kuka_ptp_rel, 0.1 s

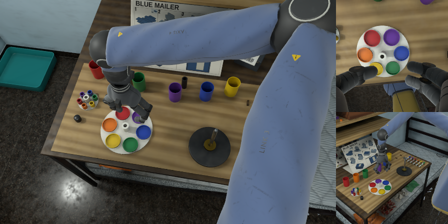R joints 106 24 -116 111 -67 9 -76, 684 -54 950, -4 1 -100, -33 -94 1, 54, tips 0 -39 163, 15 38 165, -15 37 164. Torso joints 738. Base. Camera 269 -207 1797, 44 1 -90, 0 -100 -1

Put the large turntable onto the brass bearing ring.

PTP_REL {A1 -0.81, A2 -1.38, A3 -0.08, A4 -0.78, A5 0.14, A6 -0.82, A7 0.13}
GRIP(54.6)
